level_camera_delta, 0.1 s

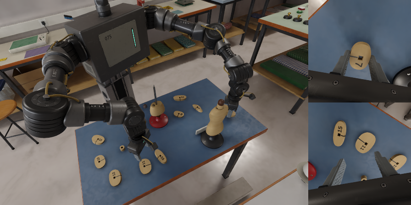R -128 687 370, 0 100 0, -43 1 -90, 67. L 362 768 635, 0 100 0, -39 0 -92, 43. Base. Camera 809, -8 71 70, 99 11 0

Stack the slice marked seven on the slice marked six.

R500500500500500500500 L472451501500491500496 B500500500
